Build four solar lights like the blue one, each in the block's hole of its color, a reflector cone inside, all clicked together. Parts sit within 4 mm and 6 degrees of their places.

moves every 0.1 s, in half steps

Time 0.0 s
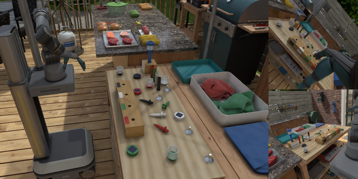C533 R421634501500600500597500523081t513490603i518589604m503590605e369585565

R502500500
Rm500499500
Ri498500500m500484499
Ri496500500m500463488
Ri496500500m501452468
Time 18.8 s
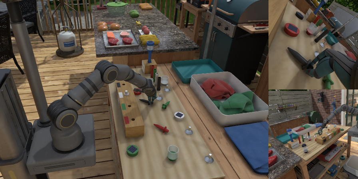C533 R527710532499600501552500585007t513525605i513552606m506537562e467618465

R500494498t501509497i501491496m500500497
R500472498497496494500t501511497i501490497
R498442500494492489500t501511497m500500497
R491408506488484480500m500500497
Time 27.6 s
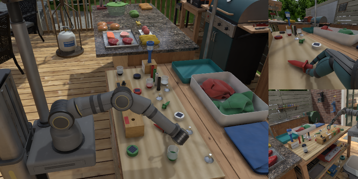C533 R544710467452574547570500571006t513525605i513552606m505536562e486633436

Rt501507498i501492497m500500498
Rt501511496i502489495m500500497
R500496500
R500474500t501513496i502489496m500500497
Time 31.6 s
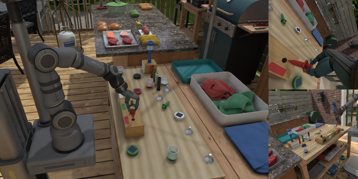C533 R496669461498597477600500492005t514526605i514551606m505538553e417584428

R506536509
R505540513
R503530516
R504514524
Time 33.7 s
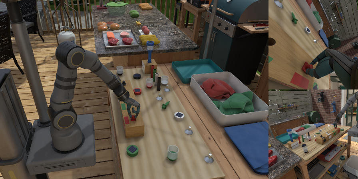C533 R498690474497597477600501492006t514525605i513551606m505538553e438587441

R502488500t500499500
R502468500502502502500t500498500i500502500
R509448504504504501500t500498500i500502500
R534438528510512498500t500495500i500507500m500500501
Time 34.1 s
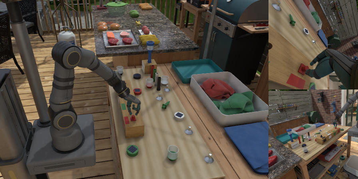C533 R498685474496598479600502491009t513523605i513553606m505538553e435586439

R561446554516518497500t500490500i500511500m500500502
R583464576522522496500t500493500m500499506
R593480584524524496500m500499507
R596494588523524494500t499499500m500499506
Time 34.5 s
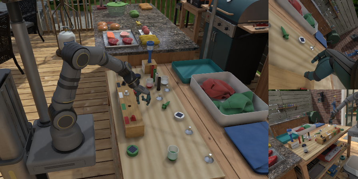C533 R513677488496600492597502477022t513516605i513563606m505536559e443588443

R596504588523524492500m500500505
R596514588523524490500
R596522588524524489500
R593534586524524487500
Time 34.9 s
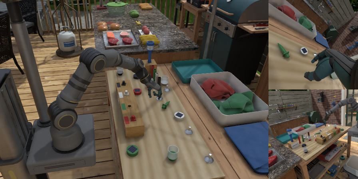C533 R530680505501600506593501462022t513516605i513564606m505537562e456598453

R589546583522524488500
R579566575522524488500
R564582561522524486500
R542588539518520487500
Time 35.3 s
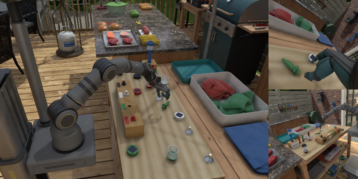C533 R542689517508598516587501450022t513516605i513564606m505537562e466615464

R522578520512514490500
R507552507507508495500
hold
hold
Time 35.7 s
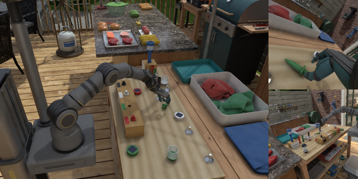C533 R545700520514597521583500445022t513516605i513564606m505537562e468623468

hold
hold
R498526498502500498500t500506500i499494500
R496550499
R495558497502500500500t500506500i500493500
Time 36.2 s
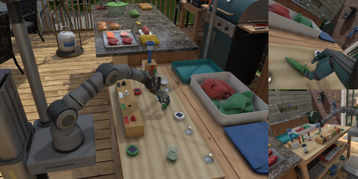C533 R545704520515597521583499445017t513519605i512560606m505537562e468624469

R498542498t500505500i500492500
R500520498t500505500i500493500
R500508498i501493500
Rt500505500i501492500
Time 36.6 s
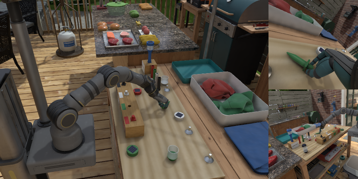C533 R544710520514596522583500445008t513524605i513552606m505537562e468627470

Rt500501499i501496499
Rt500505498i501493497m500500499
Rt501510497i502490496m500500497
Rt501513496i501489496
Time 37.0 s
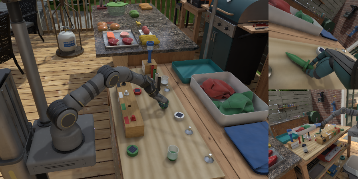C533 R544710520514596522583500445006t513524604i514549605m505537561e468627470

Ri501490497m500500497
Rm500500497
R500494498
R500472498496498503500i502489496m500500497
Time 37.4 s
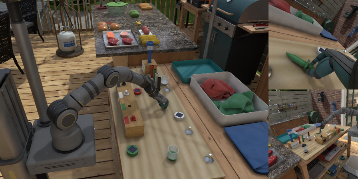C533 R544710520514596522583500445005t513526604i513550606m505537558e468627470

R493444495491496506500
R475418484484494511500
R452404472476492515500t502511497m500500498
R429404458473490517500
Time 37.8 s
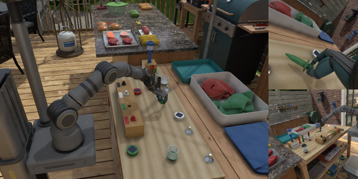C533 R540698517509599514585500447005t512526604i513550605m506537556e466619468

R414412451471488518500
R404424445471488518500m500500498
R400432443468490516500
R395440440468490516500
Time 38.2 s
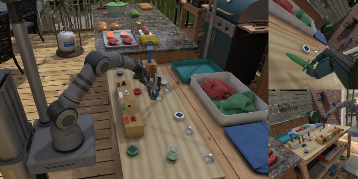C533 R526685509500600499588500453006t513525604i513550605m506537554e457604461

R393444438468490516500
R393450437468490516500
R391456437468490516500
R391462437468490516500
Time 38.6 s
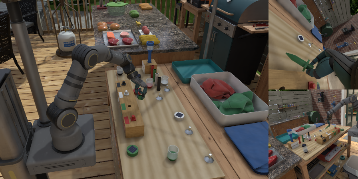C533 R507675498492598480591499459006t513525604i513550605m506537553e447594454

R393470438468490514500
R411490449472492513500
R437510465476494511500
R466514480485496507500
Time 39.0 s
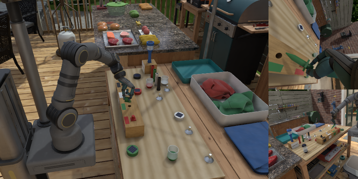C533 R488671487486591461594500465006t513525604i513550605m506537553e440590450

hold
R497502496
hold
hold
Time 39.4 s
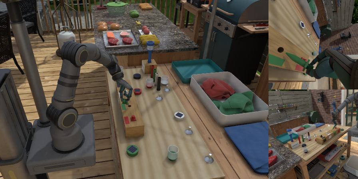C533 R486672486485589458594500466006t513525604i513550605m506537553e440590450

R506518509498500500500
R510536519498500498500
R511538524
R510526523
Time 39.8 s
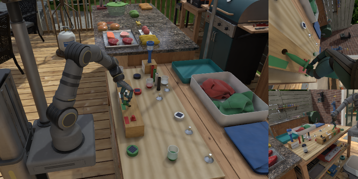C533 R487677489485589457594499466006t513525604i513550605m506537553e443592454

R512504530
R516490540e522520520
R520488553
R523496557
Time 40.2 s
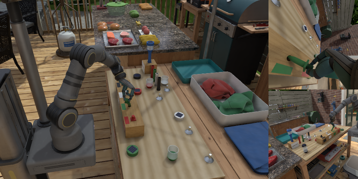C533 R490677496485589457594499466006t513525604i513550605m506537553e446596458

R519520549
R515542536
R508560519
R503566508
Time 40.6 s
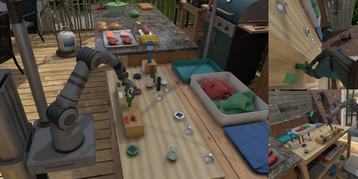C533 R492683503485589456594499466005t513525604i513549605m506537553e450602465

R502554500
R502534498
R502514498
hold
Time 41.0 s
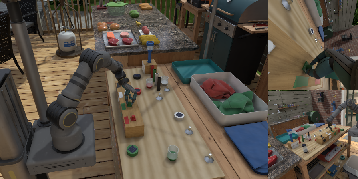C533 R492690503485589457594499466005t513525604i513549605m506537553e452605468

hold
R500498498t502508498i501493498m500501500
R500496498t500503499i500497499m500501500
R500494498t500499500i500501500m500499500
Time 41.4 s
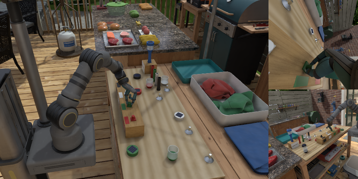C533 R492690503485589457594499466006t513525604i513550606m506538553e452605468

R502486498t500498500i500501500m500499500
R502462498t500498500i500502500
R502442498t500498500i500502500
R502450498t500495500i500507500m500500501
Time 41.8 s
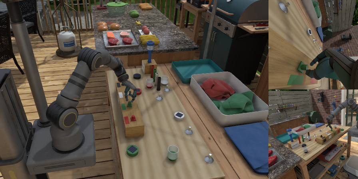C533 R492683503486589457594499466010t513523604i513552606m506537553e450603466

Rt500494500i500509500m500500502
Rt500496500m500500505
Rm500500507
R500498498t500499500m500499506
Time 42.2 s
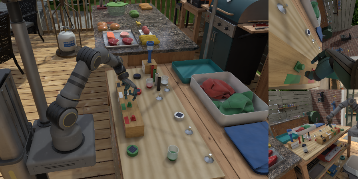C533 R493682503485589457594499466018t513518604i513561606m506536559e450602465

Rm500500504
Rt500497501i500505501m499500505
Rt500488501i502514501m499504519
Rt500479501i504521500m498521537
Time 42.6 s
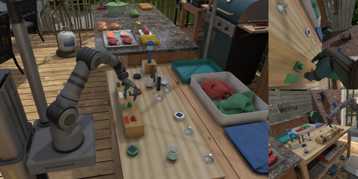C533 R492682503485589457594499466029t513512605i514569607m505536572e450602465

Rt500476498i506522498m500541538
Rt500481498i505516498m499544527
Rm502535509
Ri502503499m501521501
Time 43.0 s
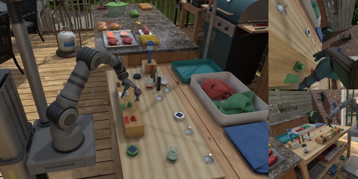C533 R492682503485589457594499466081t513491604i519588605m504579606e450602465

hold
hold
B500502500
B500508500
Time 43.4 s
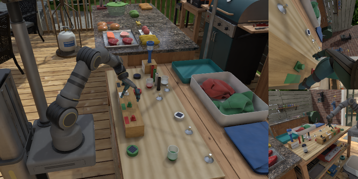C533 R492682504485589457594499466081t513489603i520587605m505590605e450602465

B500518500
B500528500
B500538500
B500546501
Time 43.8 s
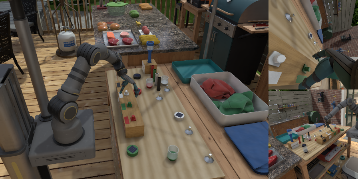C533 R490682516485589457594499466081t513489603i520587605m505590605e448602476

B500553501
B500559501
B499565500
B499569500
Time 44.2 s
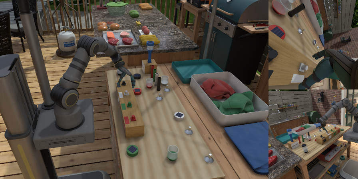C533 R485682542486589457594499466081t513489603i520587605m505590605e443602500

B500570500
B500570501
B500569501
B499567501
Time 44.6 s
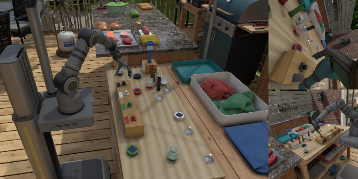C533 R479682571486589457594499466081t513489603i520587605m505590605e438602529

B499563500
B500557500
B500550500
B500542501
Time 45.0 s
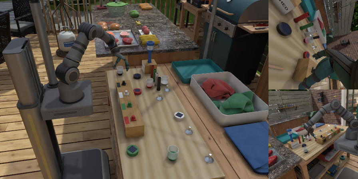C533 R475682594486589457594499466081t513489603i520587605m505590605e433602553

B500533501
B500524500
B500514500
hold
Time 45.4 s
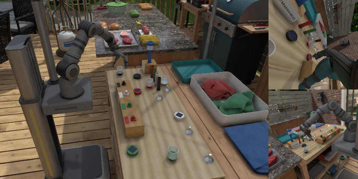C533 R473682603486589457594499466081t513489603i520587605m505590605e431602564

hold
hold
hold
hold
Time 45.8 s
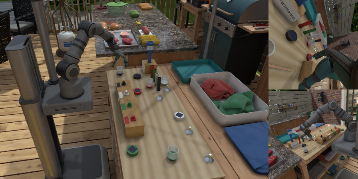C533 R473682603486589457594499467081t513489603i520587605m505590605e431602564

hold
hold
R522490498508496499500t500506501i500499500m500497500
R546480498515490495500t500512501i500494500m500492500
R581476497521488494500t500516501i500490500m500487500
